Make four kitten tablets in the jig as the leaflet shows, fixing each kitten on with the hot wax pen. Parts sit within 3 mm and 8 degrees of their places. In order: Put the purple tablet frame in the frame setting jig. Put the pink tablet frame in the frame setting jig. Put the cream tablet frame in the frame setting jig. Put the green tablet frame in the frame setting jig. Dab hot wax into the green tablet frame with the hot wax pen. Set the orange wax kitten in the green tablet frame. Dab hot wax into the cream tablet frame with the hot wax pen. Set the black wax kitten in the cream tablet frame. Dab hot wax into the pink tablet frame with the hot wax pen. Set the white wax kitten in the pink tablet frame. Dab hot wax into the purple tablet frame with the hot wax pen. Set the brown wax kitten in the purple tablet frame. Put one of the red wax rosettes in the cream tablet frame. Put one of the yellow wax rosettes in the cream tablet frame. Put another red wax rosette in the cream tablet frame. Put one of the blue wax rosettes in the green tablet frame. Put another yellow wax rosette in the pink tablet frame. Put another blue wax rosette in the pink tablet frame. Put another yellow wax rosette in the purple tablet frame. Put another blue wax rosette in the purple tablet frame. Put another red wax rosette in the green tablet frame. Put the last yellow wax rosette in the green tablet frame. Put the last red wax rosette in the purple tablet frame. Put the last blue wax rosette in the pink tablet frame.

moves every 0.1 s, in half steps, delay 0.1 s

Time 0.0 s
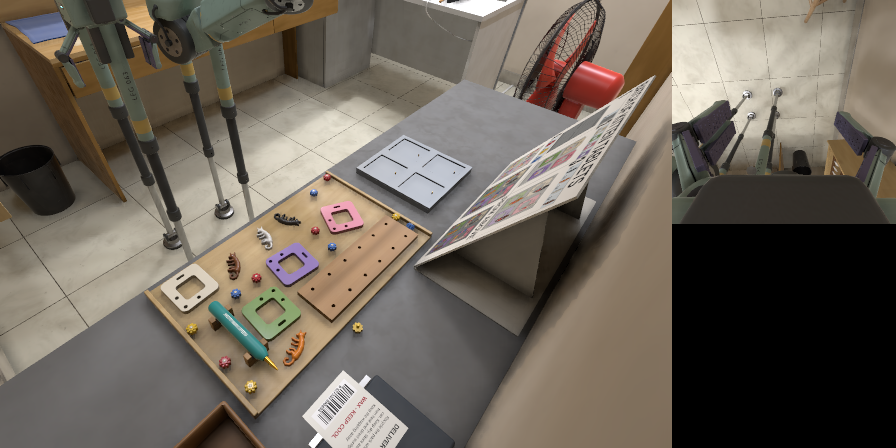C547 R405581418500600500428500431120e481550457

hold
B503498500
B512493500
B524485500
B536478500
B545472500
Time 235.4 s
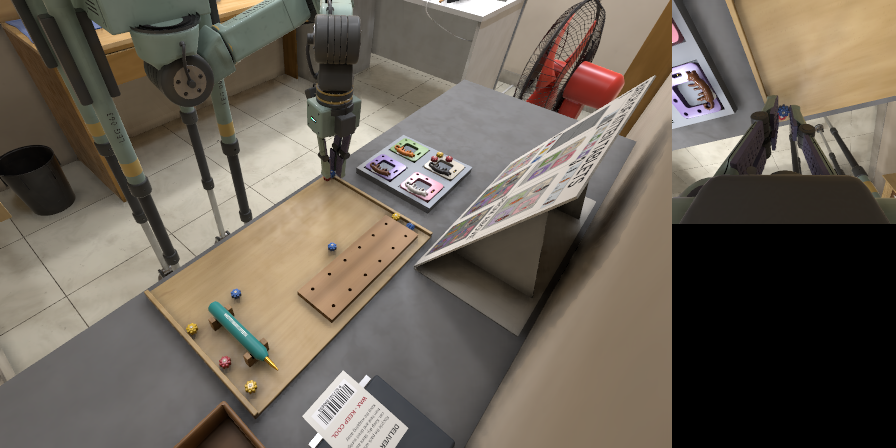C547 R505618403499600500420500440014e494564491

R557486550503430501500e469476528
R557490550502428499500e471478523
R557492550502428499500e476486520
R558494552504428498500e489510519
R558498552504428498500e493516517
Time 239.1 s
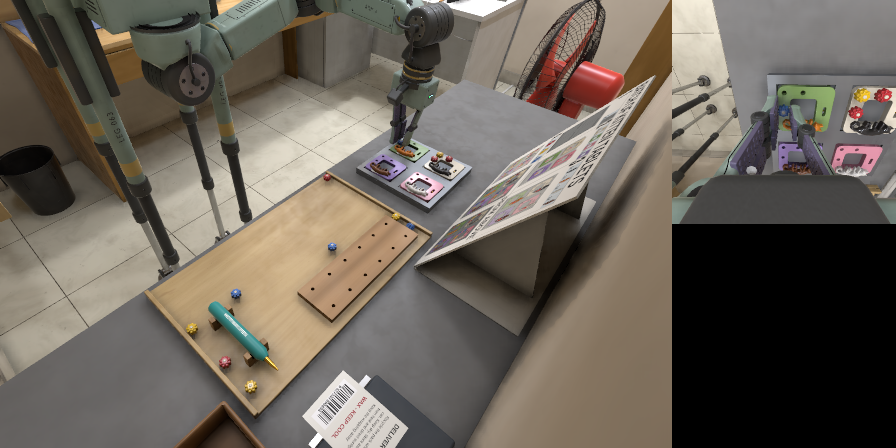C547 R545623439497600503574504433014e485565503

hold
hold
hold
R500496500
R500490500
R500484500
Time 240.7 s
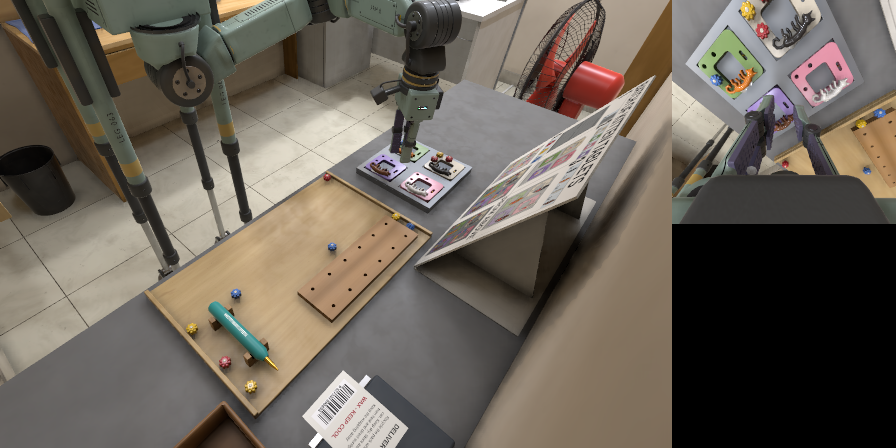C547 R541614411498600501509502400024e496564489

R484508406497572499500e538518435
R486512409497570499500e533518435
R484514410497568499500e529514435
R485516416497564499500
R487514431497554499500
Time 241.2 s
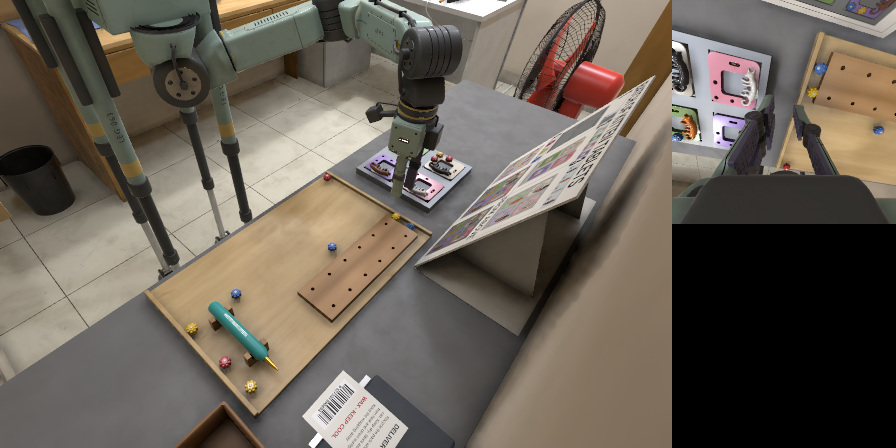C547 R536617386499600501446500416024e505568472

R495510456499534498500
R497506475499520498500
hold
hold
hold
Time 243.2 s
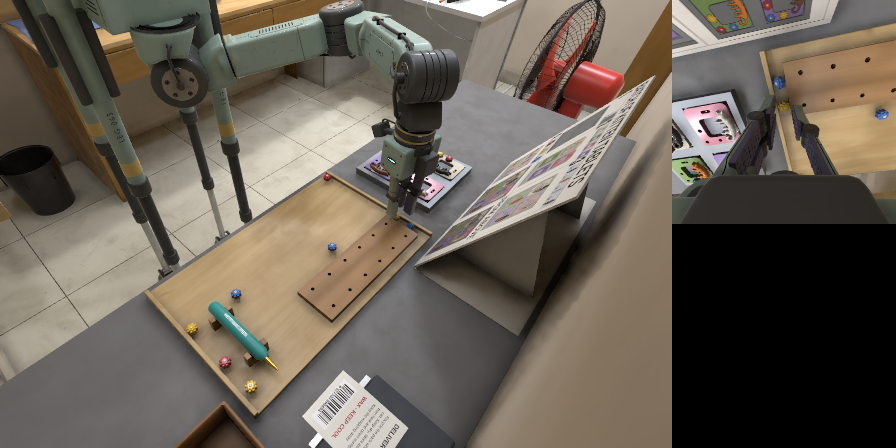C547 R535621377500600500420500440021e509573463

R500514500e499498503
hold
R500504500
R500502500
hold
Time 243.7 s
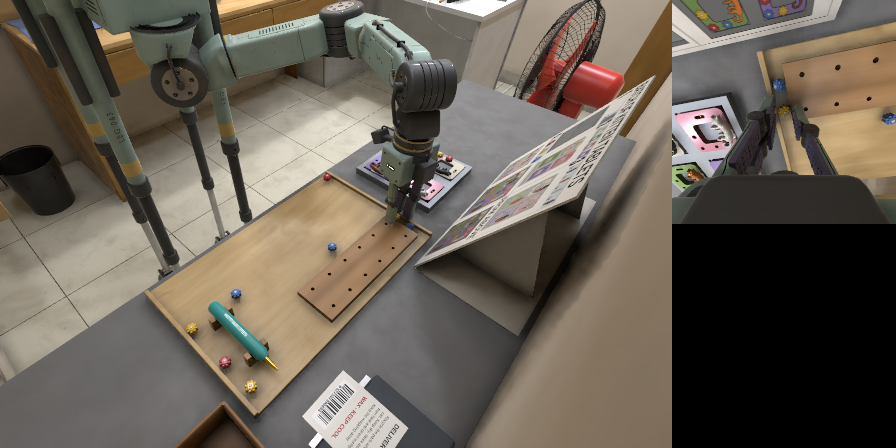C547 R535624377500600500420500440021e509574463

R500500500500500500490
hold
hold
hold
hold
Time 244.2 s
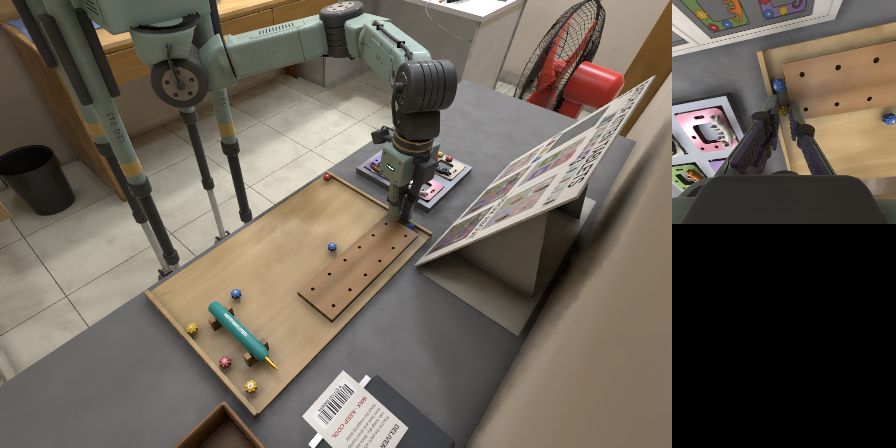C547 R535624377500600500420500440012e509574463

hold
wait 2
R500498500
R500492500
R500486500
R500482500500502500500
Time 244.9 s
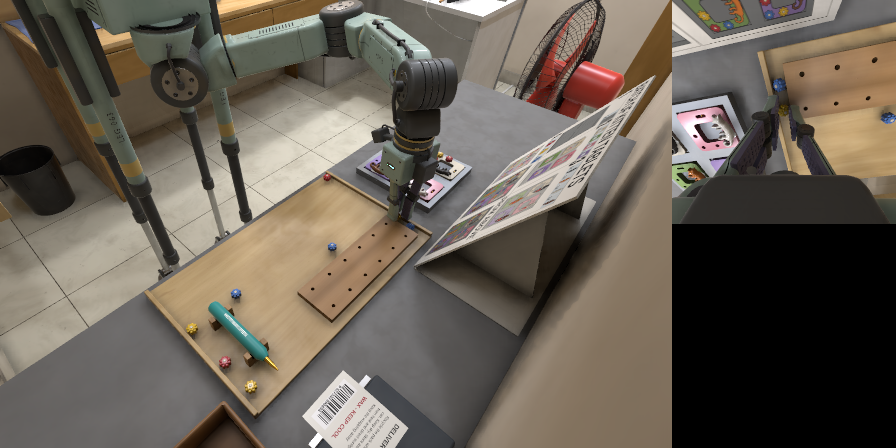C547 R535623377500600500420500440012e509573463

R501478506500504500500
R505478515500508500500
R515480535502520499500
R522482556501534497500
R530486577501544497500e482500560
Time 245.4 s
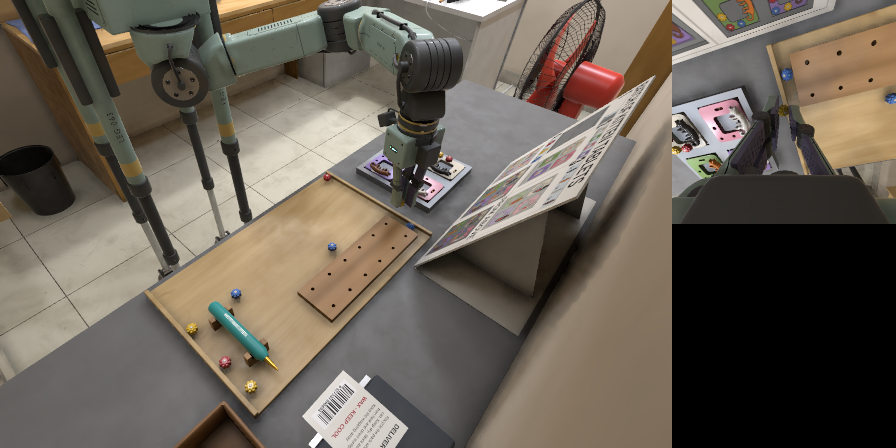C547 R537618383501600500414501449012e508572466

R533490588501550497500e478504566
R533496584501550497500e478510561
R531504574501544497500e479514554
R520508550503530496500
R511506528502518499500
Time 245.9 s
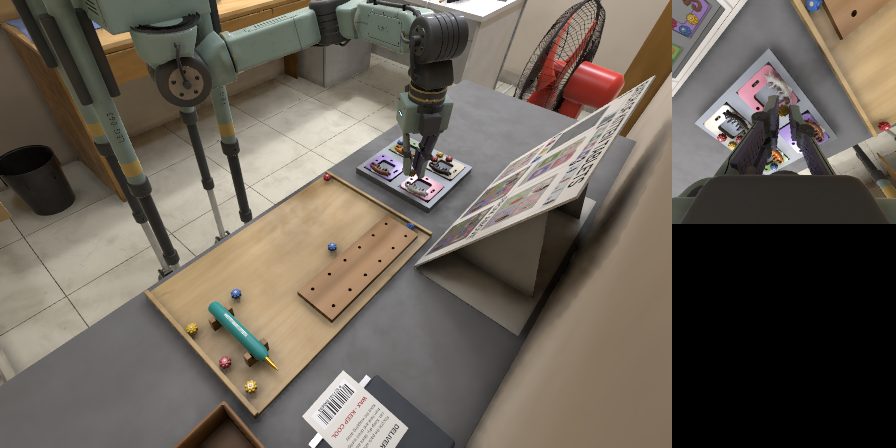C547 R546617403503600499401503488012e503574481

R505504511502508499500
R502502504
hold
hold
hold
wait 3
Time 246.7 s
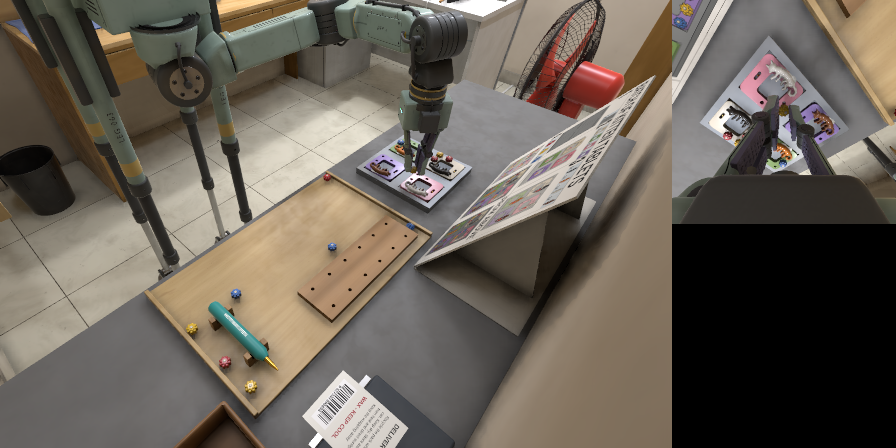C547 R546617406504600500400504494012e502575484

hold
R493498494
R483498484
R467496467499500503500
R450498451e509494478
R437502441500500504500e511494472
R432508435e514494464
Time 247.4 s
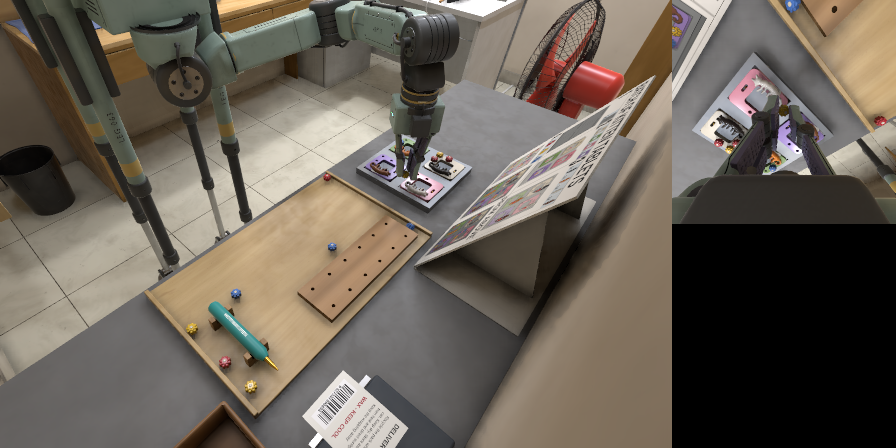C547 R540617399503600500400503494012e503574481

R431514433e515498462
R436520440499500503500e515502462
R449520453500500504500
R467520467
R480518481
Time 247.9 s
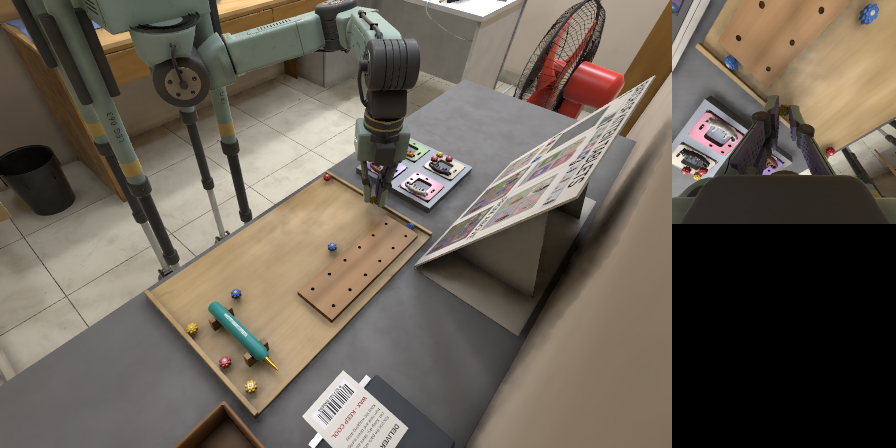C547 R523620384501600500400501494012e507574472

R492514493
R499510498
R500506500
hold
hold
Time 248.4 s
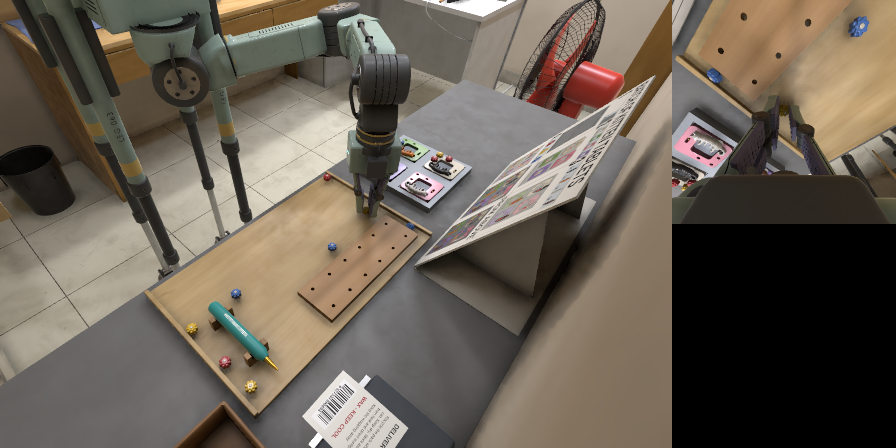C547 R521624381500600500400500494012e508576470

hold
R500500500500500500510
hold
hold
hold
hold
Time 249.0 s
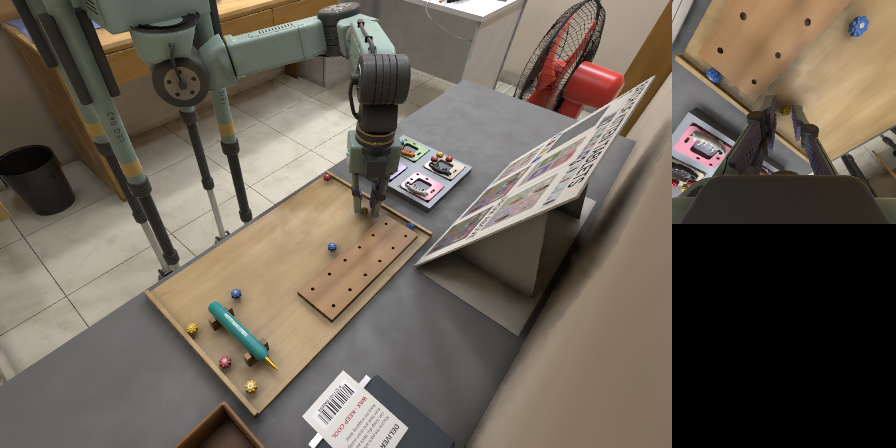C547 R520624381500600500400500494022e508576470

hold
R500498500
R500494500
R500490500
R500486500
R500486500
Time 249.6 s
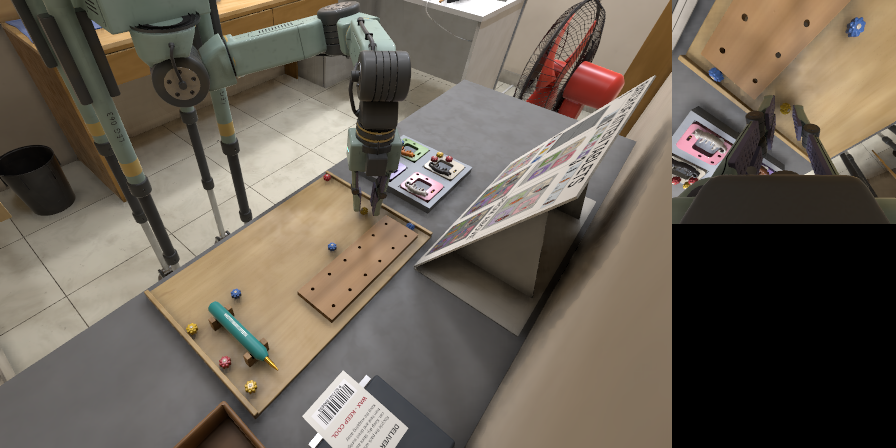C547 R520622381500600500400500494022e508575470

R500488500500498500500
R500492500499488498500
R500494500499472494500e495480503
R500496500499456489500
R498496501497442488500
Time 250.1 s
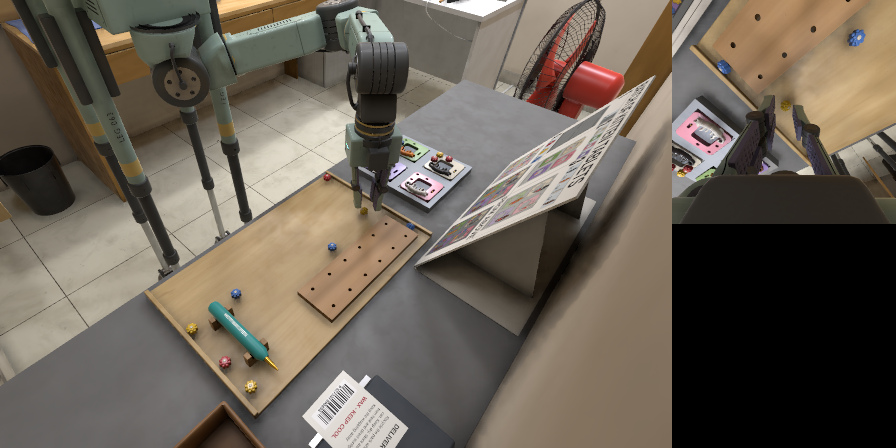C547 R520620381503600500402503480022e507573470

R498498501494434487500e492476506
R497500499494430487500
R497500499493430486500
R497500499490432485500e491474504
R496500502487430486500
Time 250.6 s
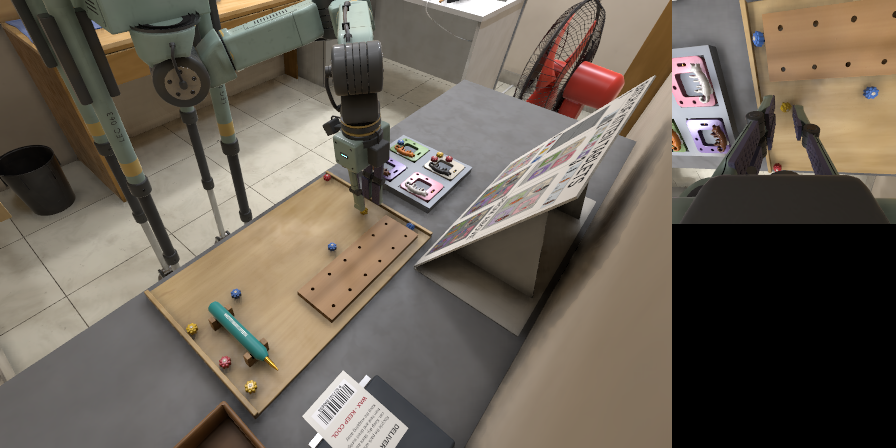C547 R520620381516599500432511427022e505567471

R496498502485430487500
R497500499485434487500e491478500
R497500499484438485500
R497500499485446487500
R500500500489462492500e508516498
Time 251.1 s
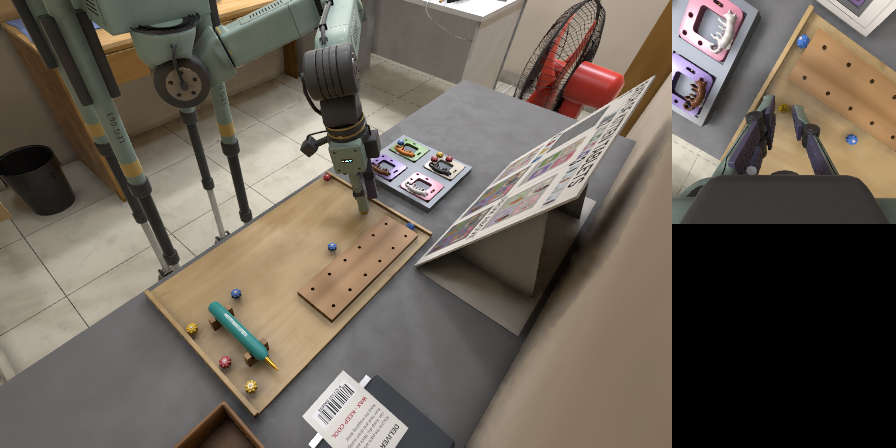C547 R519619381528596500488504401022e503560472

R500502500494478496500e513530498
hold
hold
hold
hold
hold
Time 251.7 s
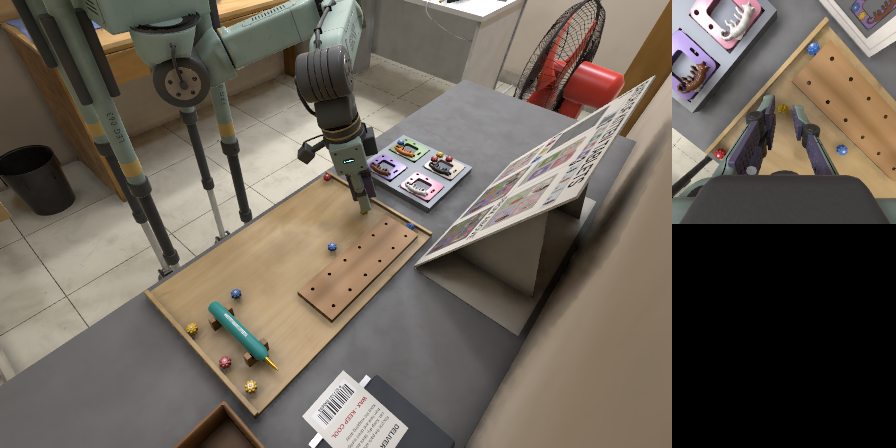C547 R519620381531595501502500400022e504564471

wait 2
R500500500500496500500
R498500501500492500500
R498502501500488500500
R498504501500486500500
R498506501500486500500
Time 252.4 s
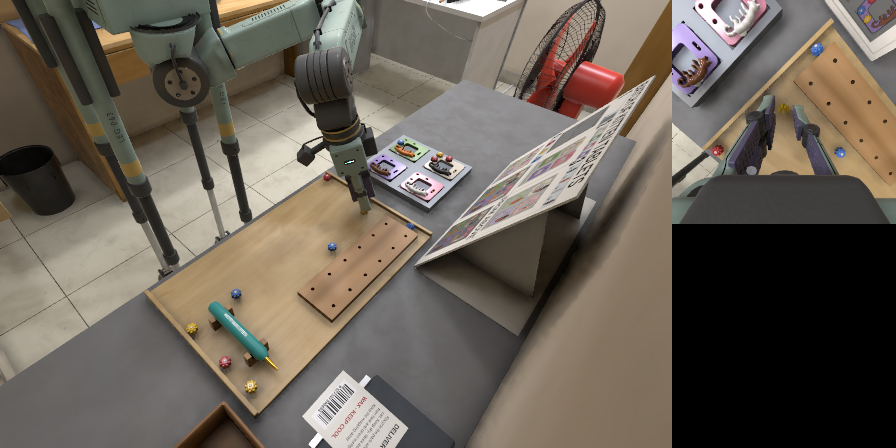C547 R519620381531595503509500400022e504563470

R496510502500488500500
R498514501
R500518500500498500500
R500518500
R500514500
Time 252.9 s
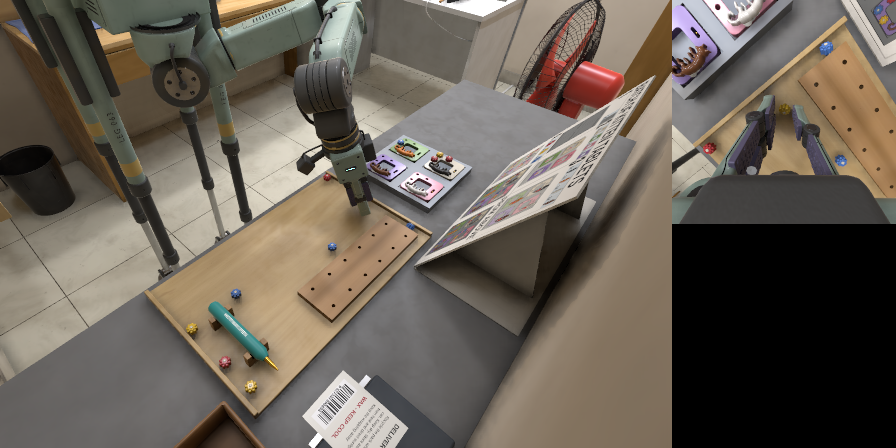C547 R518623382531595505516500401022e505564469

R500508500
R500504500
hold
R500500500500500500489
hold
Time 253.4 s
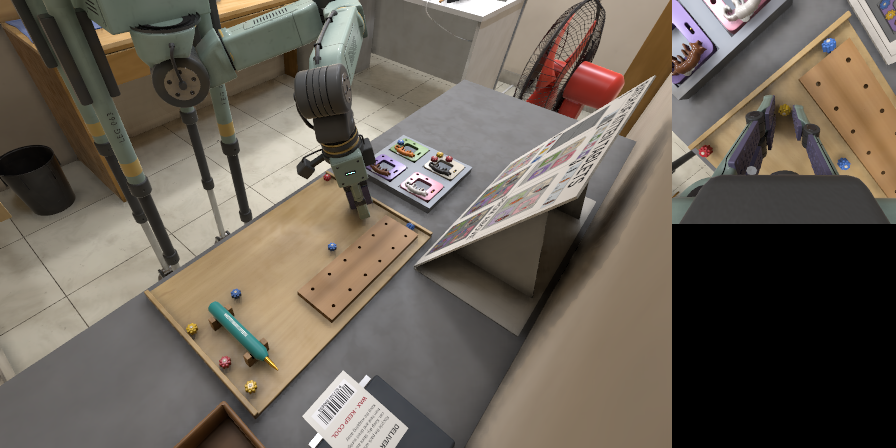C547 R518625382531595505516500401022e505565469

hold
hold
hold
R500500500500500500496
hold
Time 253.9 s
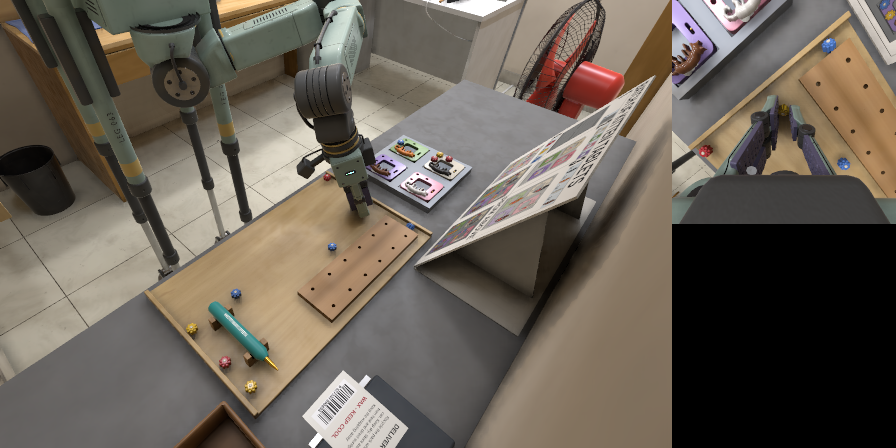C547 R518625382531595505516500401014e505565469

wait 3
R500498500
R500496500
R500492500
R500490500
R504486503503506501500
